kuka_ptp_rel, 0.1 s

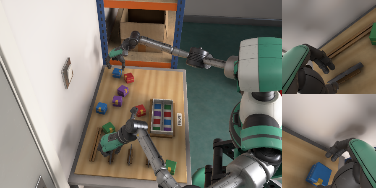R joints 81 32 -41 50 47 -69 7, 744 -345 74, -1 0 -100, 100 -3 -1, 60, tips 15 10 124, 24 84 125, 6 84 125, -10 40 66, -22 39 59. L joints 100 51 -90 104 55 -72 68, 603 182 66, 1 -1 -100, -99 -15 -1, 24, tips 15 -27 124, 24 -67 126, 6 -66 125, -10 -40 66, -21 -39 59. Torso joints 180. Base. Camera 345 778 1016, 16 -70 -70, -97 -23 1

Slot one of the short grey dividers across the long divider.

R: PTP_REL {A1 -0.04, A2 0.05, A3 0.00, A4 0.14, A5 -0.01, A6 -0.04, A7 0.07}
R: GRIP(59.4)
L: PTP_REL {A1 -0.17, A2 0.12, A3 -0.02, A4 0.00, A5 -0.13, A6 0.18, A7 -0.02}
